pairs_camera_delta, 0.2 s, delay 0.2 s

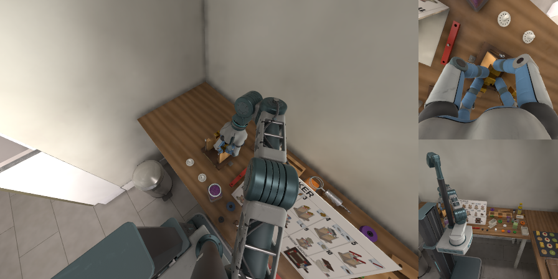R 78 42 688, -19 60 78, -41 -77 49, 24, tips 0 -11 149, 26 0 156, 0 32 159, -27 0 156. Base. Head 141 60. Camera 759, 0 -50 -87

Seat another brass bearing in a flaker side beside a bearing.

position x=+0 y=-9 z=-14 rotation rx=+0.0 ry=+0.0 rz=+0.1 grip=+5 thumb thumb_x=+0 thumb_y=-8 thumb_z=+4 index index_x=+0 index_y=+0 index_z=+0 middle middle_x=+0 middle_y=-1 middle_z=-1 ring ring_x=+2 ring_y=+0 ring_z=+0 | base forward=+0 left=+0 turn_left=+0.0 | head pan=-0.1 tilt=+0.0
